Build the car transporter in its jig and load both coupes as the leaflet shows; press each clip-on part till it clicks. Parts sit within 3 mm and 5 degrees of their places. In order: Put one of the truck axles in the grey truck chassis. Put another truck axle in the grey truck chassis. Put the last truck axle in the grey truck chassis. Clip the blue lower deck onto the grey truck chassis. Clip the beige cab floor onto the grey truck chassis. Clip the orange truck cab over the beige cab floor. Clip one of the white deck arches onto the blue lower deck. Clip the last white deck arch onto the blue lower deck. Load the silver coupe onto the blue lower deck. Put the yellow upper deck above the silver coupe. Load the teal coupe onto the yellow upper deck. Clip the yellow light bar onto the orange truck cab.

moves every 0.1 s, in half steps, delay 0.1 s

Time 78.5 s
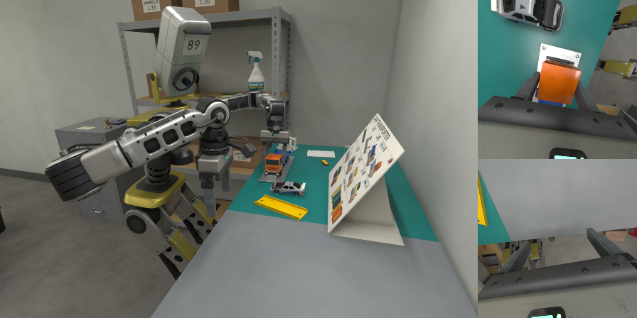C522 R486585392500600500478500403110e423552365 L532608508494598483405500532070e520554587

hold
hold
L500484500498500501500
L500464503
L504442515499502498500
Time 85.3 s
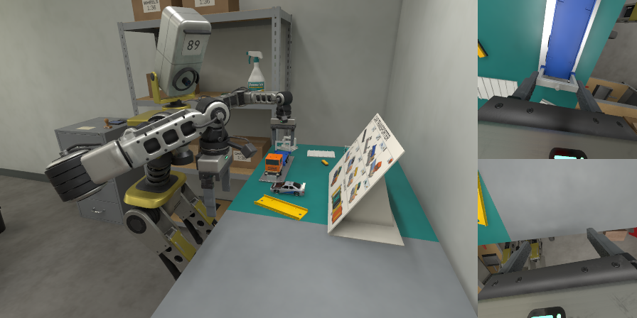C522 R486585392500600500478500403110e423552365 L548605554500600499405500532071e500556608

L498524501
L500524500
L500522500
L500514500
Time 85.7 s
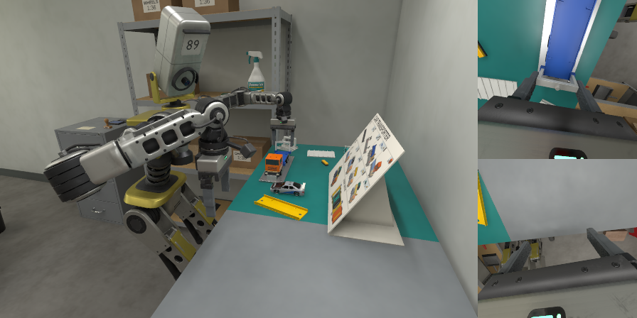C522 R486585392500600500478500403110e423552365 L548606554500600500405500532071e500556608

L500506500
L500504500
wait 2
L500500500
hold
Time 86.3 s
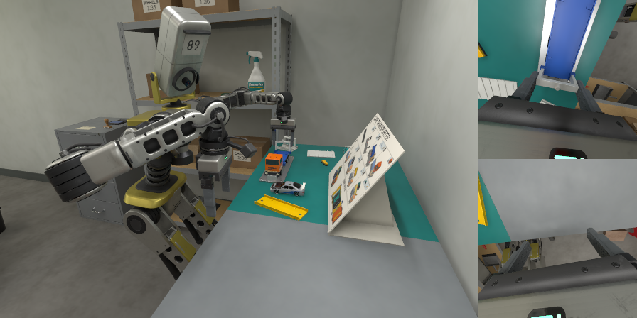C522 R486585392500600500478500403110e423552365 L548606554500600500405500532071e500556608

hold
hold
L500500500500500500511
hold
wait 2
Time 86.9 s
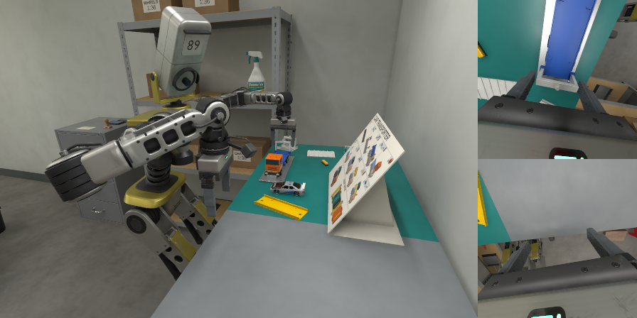C522 R486585392500600500478500403110e423552365 L548606554500600500405500532082e500556608

hold
L500484500
L500462503
L509454524500506500500
L519458554500514500500
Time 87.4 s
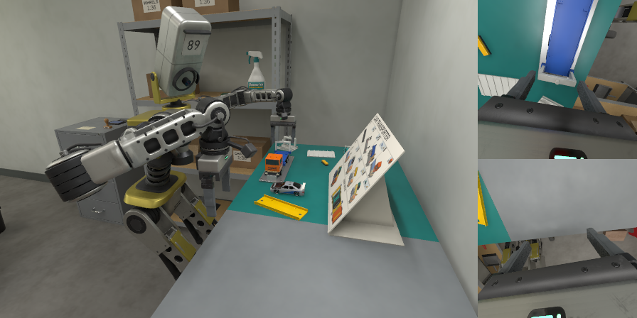C522 R486585392500600500478500403110e423552365 L549599556500600500406500534082e500554608

L530476587500522500500
L539496611500526500500
L543508622500528500500
L543510622502530499505
